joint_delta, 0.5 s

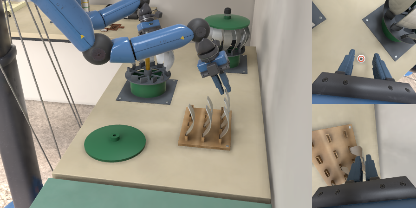R joints -8 27 77 -9 -79 111, 683 -161 145, 43 -9 -90, 88 -19 44, 13. L joints 32 5 98 31 -103 95, 461 325 102, 25 -44 -86, -87 -50 1, 46. Torso joints 803. Base. Camera 424 -1307 750, 2 87 -50, 100 -3 -1

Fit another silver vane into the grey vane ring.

R502507466500527502487
